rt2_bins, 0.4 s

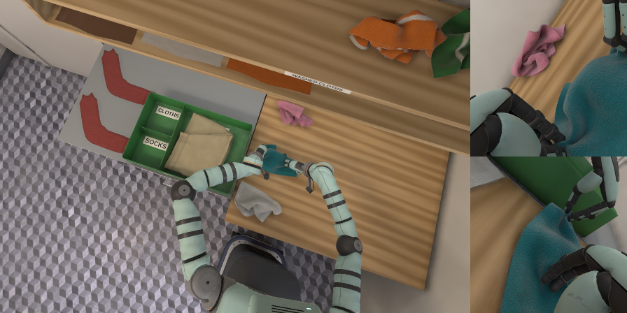R 622 47 813, 0 1 -100, 24 97 1, 44, tips 12 11 104, 18 67 105, 3 68 106. L 628 211 837, 1 7 -100, -99 13 0, 0, tips 11 -30 105, 18 -42 106, 2 -43 106. Base. Camera 336 216 2073, 19 8 -98, 36 -93 0

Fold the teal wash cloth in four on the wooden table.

0 122 130 125 127 128 179 119 128 128 128 128 128 128 128 128 128 128 128 128 128 128 128 255 128 128 128 128 128 128 128 128 128 128 128 128
